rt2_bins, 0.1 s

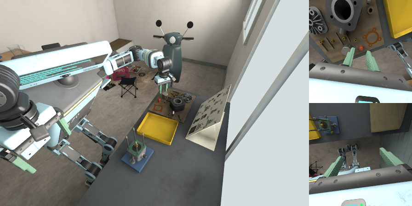R 336 -272 1125, 0 0 -100, 0 -100 0, 110. L 477 402 879, 0 0 -100, -69 -72 0, 34. Base. Camera 677 -371 1484, -24 70 -67, 95 33 0

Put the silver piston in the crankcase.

0 128 128 128 128 128 128 0 129 133 125 128 128 126 132 128 128 128
